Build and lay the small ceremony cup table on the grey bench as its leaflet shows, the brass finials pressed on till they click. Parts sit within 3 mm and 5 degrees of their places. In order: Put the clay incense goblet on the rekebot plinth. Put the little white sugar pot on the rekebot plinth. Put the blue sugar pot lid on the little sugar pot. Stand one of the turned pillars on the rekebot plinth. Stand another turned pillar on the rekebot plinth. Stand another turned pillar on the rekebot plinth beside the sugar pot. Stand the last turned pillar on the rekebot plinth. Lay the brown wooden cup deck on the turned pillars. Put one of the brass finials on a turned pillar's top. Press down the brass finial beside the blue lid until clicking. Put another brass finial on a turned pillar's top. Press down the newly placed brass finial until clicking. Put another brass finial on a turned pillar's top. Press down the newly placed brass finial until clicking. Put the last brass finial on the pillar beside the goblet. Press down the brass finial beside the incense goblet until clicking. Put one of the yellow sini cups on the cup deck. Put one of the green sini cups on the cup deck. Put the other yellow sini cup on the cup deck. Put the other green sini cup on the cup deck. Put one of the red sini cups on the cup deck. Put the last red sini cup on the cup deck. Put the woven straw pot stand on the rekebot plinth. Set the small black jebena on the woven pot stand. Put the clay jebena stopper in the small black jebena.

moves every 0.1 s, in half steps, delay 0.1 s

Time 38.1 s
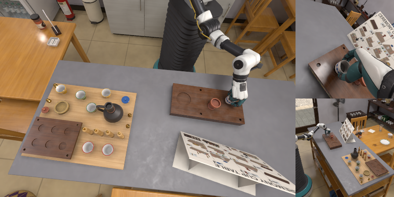C566 R629677329500600500525500403042t516517625i523574625m506575625r490543556l478542551e598642427

R503514500
R501518502
R500514503
R501508504
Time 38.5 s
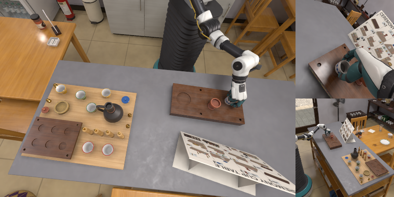C566 R629680329500600500524500403042t513517625i524574625m506575626r490543556l478542551e598643427

hold
Rt503518497
hold
hold
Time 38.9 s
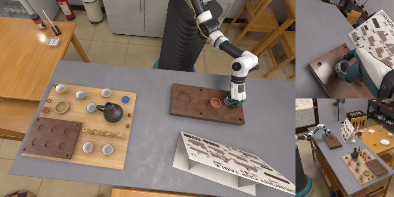C566 R629681329500600500524500403042t514517625i524574625m506575625r490543556l478542551e598643427

Rt501509499i499496500m500495499
Rt499500500i500499500m500500501
Rt499498500i500502500m500502500
Rt500496500i500504500m500504500
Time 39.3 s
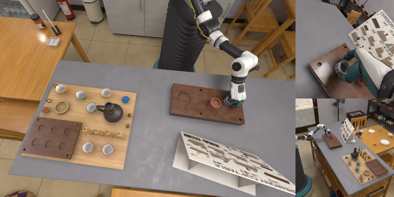C566 R629681329500600500525500403046t513515625i524575626m506576626r490543556l478542551e598643427

Rt501493500i500509500m500509500r500499502l500499501
Rm500507500r500497503l500499504
R500496503t501497500r500499505l500499503
R500496503r500499503l501499505
